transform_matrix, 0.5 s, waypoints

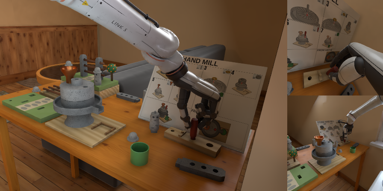R 642 -226 86, 4 -3 -100, 70 -71 5, 16, tips 22 45 177, 34 82 179, 9 83 178, -14 57 94, -31 56 84. Camera 5 -411 414, 80 49 -35, 53 -84 5
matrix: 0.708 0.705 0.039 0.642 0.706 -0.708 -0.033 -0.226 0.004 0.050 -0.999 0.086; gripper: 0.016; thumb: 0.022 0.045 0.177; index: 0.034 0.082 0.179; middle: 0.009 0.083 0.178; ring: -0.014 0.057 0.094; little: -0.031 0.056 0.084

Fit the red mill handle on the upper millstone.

matrix: 0.709 0.705 0.038 0.642 0.706 -0.708 -0.032 -0.226 0.004 0.050 -0.999 0.086; gripper: 0.000; thumb: 0.022 0.053 0.175; index: 0.033 0.079 0.177; middle: 0.009 0.080 0.177; ring: -0.014 0.057 0.088; little: -0.029 0.057 0.079
